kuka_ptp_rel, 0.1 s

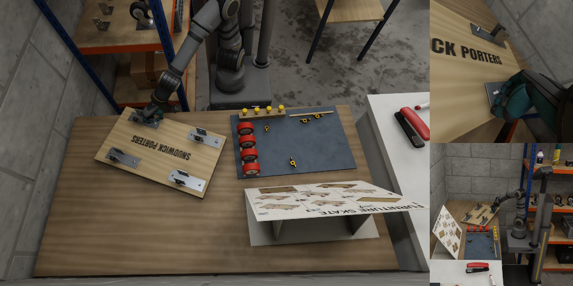R joints 24 0 -24 127 -39 24 57, 309 -322 26, 0 0 -100, 30 -95 0, 4, tips 15 26 90, 15 49 91, 5 37 60. Torso joints 409. Base. Camera 842 -33 890, -44 -4 -90, 1 100 -5

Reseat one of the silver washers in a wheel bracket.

GRIP(0.0)
